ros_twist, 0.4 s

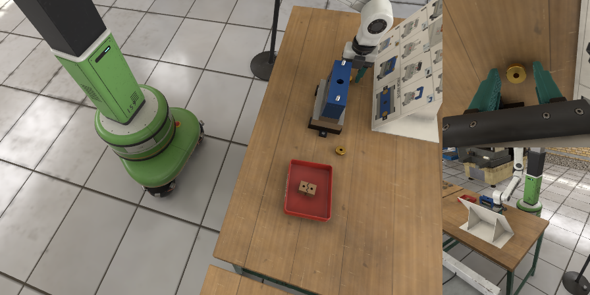R 874 267 841, 0 0 -100, 99 12 0, 50. Base. Camera 811 -501 1561, -28 40 -87, 90 43 -8

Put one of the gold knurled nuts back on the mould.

twist: {linear: {x: -0.001, y: 0.000, z: -0.007}, angular: {x: 0.00, y: 0.00, z: 0.00}}
gripper: {position: 0.010}
cmd_vel: {linear: {x: 0.000, y: 0.000}, angular: {z: 0.000}}
